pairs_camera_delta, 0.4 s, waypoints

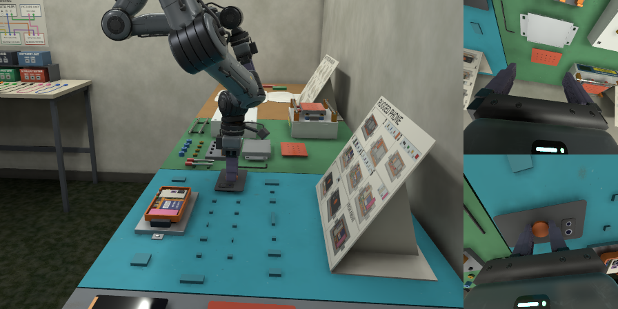R 1 57 1218, -2 95 31, -10 31 -95, 33. L 70 -248 1408, 34 90 27, 8 -31 95, 94. Base. Camera 458, 1 -95 -31

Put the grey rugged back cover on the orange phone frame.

R: position x=-2 y=-34 z=-14 rotation rx=+0.1 ry=+2.4 rz=+0.7 grip=-32 | L: position x=+0 y=+0 z=+0 rotation rx=-0.1 ry=+0.0 rz=+0.0 | base forward=+0 left=+0 turn_left=+0.0
